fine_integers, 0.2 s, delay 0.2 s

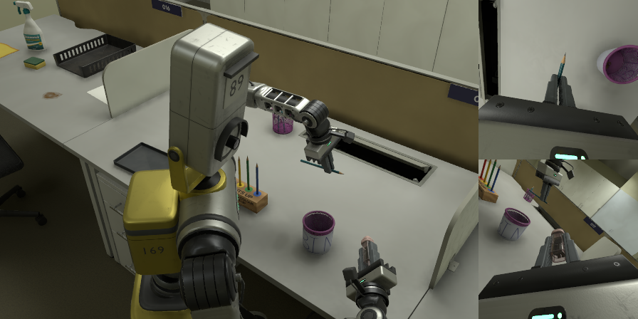R 420 -6 184, 20 98 0, 60 -13 79, 21. L 393 328 183, 28 9 -96, -65 -71 -26, 5. Base. Camera 102 -787 1053, 2 81 -59, 100 -5 -4
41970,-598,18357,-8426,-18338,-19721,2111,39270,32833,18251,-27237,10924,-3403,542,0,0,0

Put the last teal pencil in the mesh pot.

42050,-528,17984,-663,-24219,-23705,1229,37450,44071,18886,-27457,5446,-7896,39,-6,-2,-1
